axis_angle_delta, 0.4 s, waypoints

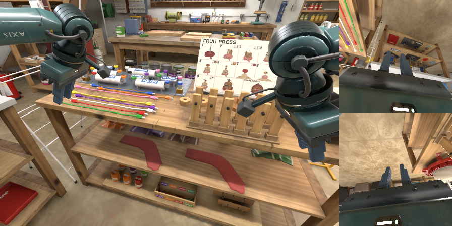R 348 -264 176, -2 -50 -87, 100 -6 0, 24. L 510 321 195, 7 49 -87, -99 14 0, 24. Base. Head 2 33. Camera 118 4 403, 84 3 -55, 3 -100 0

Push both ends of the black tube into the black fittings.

right position: 0.0 0.0 0.0
left position: 0.0 0.0 0.0
base: 1.9 -2.7 -1.0
